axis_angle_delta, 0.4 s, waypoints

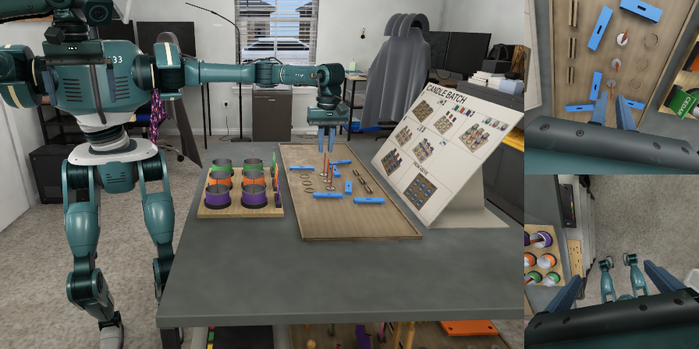R 416 1 275, 0 0 -100, 0 -100 0, 110. L 399 619 92, 0 1 -100, -28 -96 -1, 16. Base. Camera 1312 128 430, -88 28 -38, 31 95 0

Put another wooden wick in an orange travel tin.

right position: 0.0 0.0 0.0
left position: 0.0 0.1 -2.5; rotation: -0.59 -0.81 0.06 0.5
base: 0.0 0.0 0.0
